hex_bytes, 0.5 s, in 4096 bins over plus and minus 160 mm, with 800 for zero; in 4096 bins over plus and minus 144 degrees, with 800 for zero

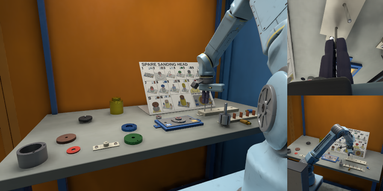R 300 160 699, 1 100 0, 75 0 -66, 2. Camera 229, 0 18 98, 100 1 0

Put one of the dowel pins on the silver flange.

7F38076CC800800800FFF
